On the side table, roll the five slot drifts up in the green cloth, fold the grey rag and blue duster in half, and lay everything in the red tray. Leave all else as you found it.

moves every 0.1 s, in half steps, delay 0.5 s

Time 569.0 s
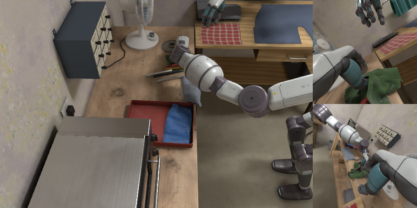C548 R567712597482597481432474432064t521516653i530600654m506600654e700659657 L528747583503587550496550413050t521477653i530407655m506407654e590711444

L502500507
L504500516
L506500524
L505500528
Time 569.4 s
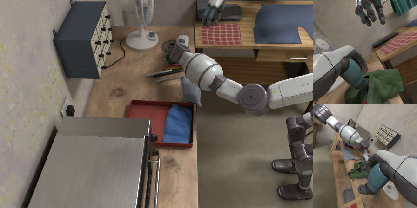C548 R567712597482597481432474432064t521516653i530600654m506600654e700659657 L528747584503587550496550413050t521477653i530407655m506407654e590711445

L504500530
L506498533e497488526
L506498533e494480523
L504498530e490476520
L506498531e492474521
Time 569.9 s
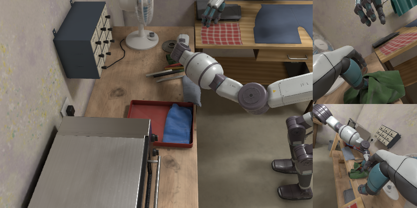C548 R567712597482597481432474432064t521516653i530600654m506600654e700659657 L529747588503587550496550414050t521477653i530407655m506407654e590711449

L506500531e492474521
L505498528e494478521
L504502522e497484518
L502498517e498486514
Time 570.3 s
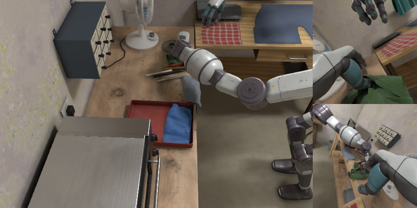C548 R567712597482597481432474432064t521516653i530600654m506600654e700659657 L530747595503587550496550413050t521477653i530407655m506407654e589707454

L501500511e497488510
L501500504
hold
hold
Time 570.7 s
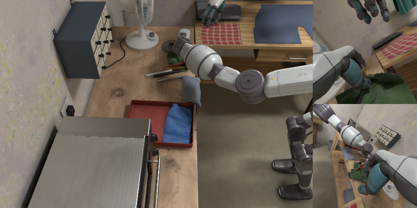C548 R567712597482597481432474432064t521516653i530600654m506600654e700659657 L531747601503587550496550413050t521477653i530407655m506407654e588703459

L500500500
hold
hold
hold
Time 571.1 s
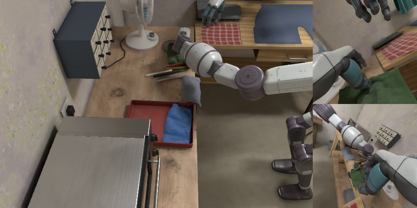C548 R567712597482597481432474432064t521516653i530600654m506600654e700659657 L532747603503587550495550413050t521477653i530407655m506407654e588701460

hold
hold
hold
hold
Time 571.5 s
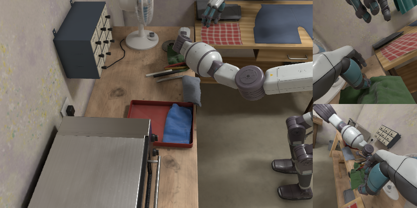C548 R567712597482597481432474432064t521516653i530600654m506600654e700659657 L532747603503587550495550413050t521477653i530407655m506407654e588701460

hold
hold
hold
L499500502
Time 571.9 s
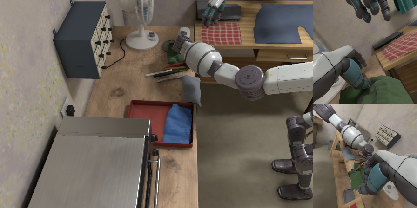C548 R567712597482597481432474432064t521516653i530600654m506600654e700659657 L532747603503587550495550413050t521477653i530407655m506407654e588701460

L503496513e497488510
L506488524e494472515
L507468519491496502500
L506452502481492501500
L502446476475488499500
L504454455473486499500
L501466442476486498500
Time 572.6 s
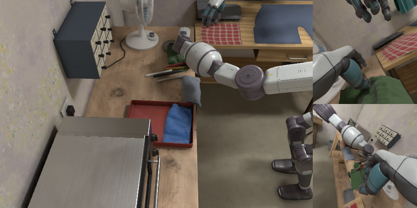C548 R566712597482597481432474432064t521516653i530600654m506600654e700659657 L532746605503587550496550414050t521477653i530407655m506407654e587699462

L500474438478486496500
L501480436478484496500
L500478438478484496500
L502480438478484496500
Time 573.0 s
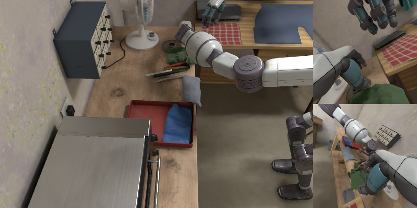C548 R567712597482597481432474432064t521516653i530600654m506600654e700659657 L533738603500593538501538407050t521477653i530407655m506407654e580680456

L502484438478484496500e498410477
L503490436480484497500
L503496436485484496500
L505506443487484494500
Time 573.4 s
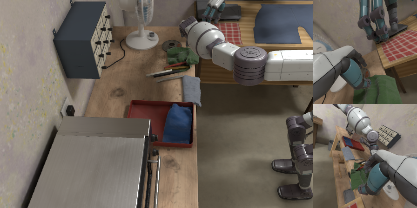C548 R566712597482597481432474432064t521516653i530600654m506600654e700659657 L533733589497597522512522403050t521477653i530407655m506407654e576661446

L502506453488486497500
L503506466492490498500e503466488
L502506476494494498500e503478490
L501502488e501490496
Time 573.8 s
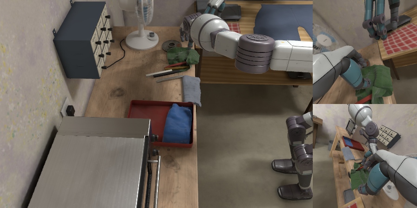C548 R566711597482597481432474432064t521516653i530600654m506600654e700659657 L533730577497600510523510403050t521477653i530407655m506407654e575647442

Le501492502
hold
hold
L502506501500496500500
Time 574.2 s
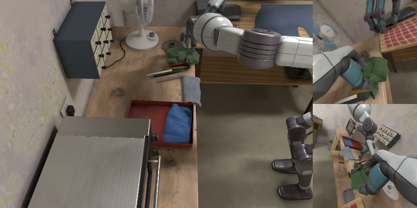C548 R567712597482597481432474432064t521516653i530600654m506600654e700660657 L534732565499600502533502406050t521477653i530407655m506407654e576638437

L502508501502494501500
L506514502502494501500e501502498
L506520500502492501500e499510496
L506524500504490501500e496522493
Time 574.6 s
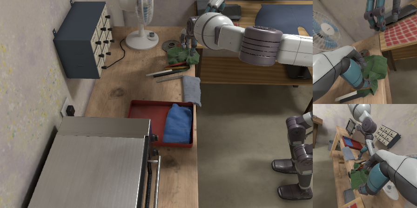C548 R567711597482597481432474432064t521516653i530600654m506600654e700659657 L534731564499600500534501406050t521477653i530407655m506407654e576637437

L507530498504488501500e495530488
L507532498502490501500e495538488
L502526501502492501500e498528493
L504528499502494501500
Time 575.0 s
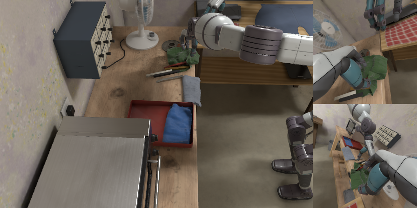C548 R567711597482597481432474432064t521516653i530600654m506600654e700659657 L535734565499600501537502407050t521477653i530407655m506407654e576637437

L502524499
L501516498501498502500
L500510500
L500506500500498500500
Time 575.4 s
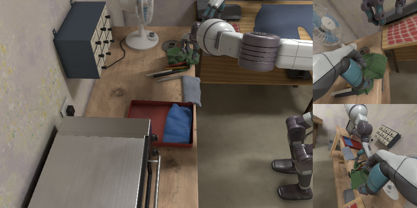C548 R566711597482597481432474432064t521516653i530600654m506600654e700659657 L536739564499600504544504410050t521477653i530407655m506407654e575644435

L500502500
hold
hold
L500498500t500498500i500503500m500502500
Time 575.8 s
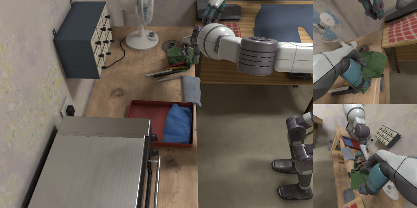C548 R567712597482597481432474432064t521516653i530600654m506600654e700659657 L536744564498600505547505412050t521477653i530407655m506407654e575646435

L500498500500502500500t500495500i500506500m500505500
Lt500495500i500506500
Lt500495500i500506500m500505500
Lt500496500i500507500m500505500
Lt500496500i500507500m500505500
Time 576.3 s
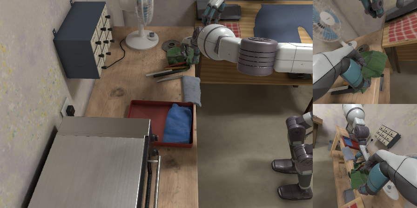C548 R567712597482597481432474432064t521516653i530600654m506600654e700659657 L537744564498600505547505412050t521477653i530407655m506407654e575646435

Lt500496500i500507500m500505500
Lt500496500i500507500m500505500
Lt500495500i500507500m500505500
Lt500495500i500507500m500505500
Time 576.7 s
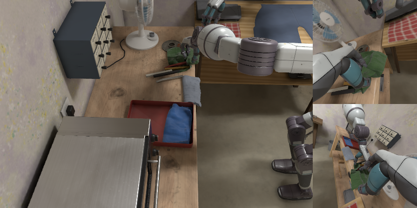C548 R567712597482597481432474432064t521516653i530600654m506600654e700659657 L537744564498600505547505412038t522472653i529415655m506413654e575646435

Lt500495500i500507499m500505500
Lt500495500i500507499m500505500
Lt500495500i500506500m500505500
Lt499495500i500505500m500505500
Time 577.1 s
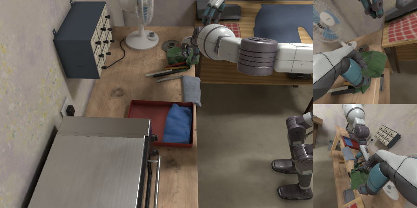C548 R567712597482597481432474432064t521516653i530600654m506600654e700659657 L537744564498600505547505412026t522467653i529424655m506419654e575646435

Lt499495500i500505500m500505500
Lt500495500i500505499m500505500
Lt500494500m500505500
Lt500494500m500505500
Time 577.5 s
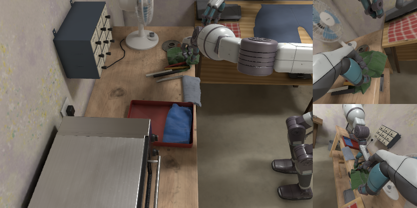C548 R567712597482597481432474432064t521516653i530600654m506600654e700659657 L537744564498600505547505412012t522461653i529432655m506426655e575646435

Lt500493500m500505500
Lt500492499m500505500
Lt500495498i500503499m500501499
Lt501490497i500508498m500502499
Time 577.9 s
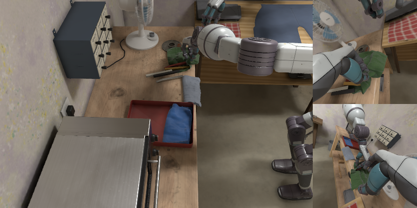C548 R567712597482597481432474432064t521516653i530600654m506600654e700659657 L537744564498600505547505412000t521456654i529438655m506432655e575646435

Lt502485495i500511496m501504498
Lt502481494i499513495m501505498
Lt502482494
L498498499500498500500t502485495i499510496m500502498
